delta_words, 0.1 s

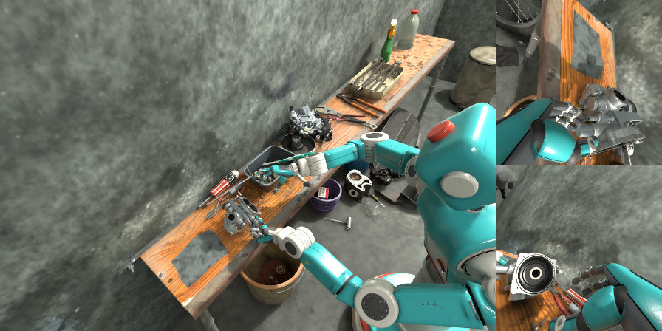R -1 665 576, -66 67 -35, -75 -62 23, 53, tips 10 -1 82, 14 48 83, 2 76 82, -8 49 80, -13 21 59. L -42 696 468, -45 0 89, 50 -83 25, 21, tips 10 -16 82, 14 -47 83, 3 -47 83, -8 -47 80, -18 -49 72. Camera 1314, -6 70 71, 100 9 0

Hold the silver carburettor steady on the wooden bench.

R left 6 down 9 near 32 tipnear 6 ccw 5 tipleft 5t500501500i500500500m500499500r500500501l500500499 L left 1 away 1 tipaway 0 open 1t500500500i500500500m500501500l500501500
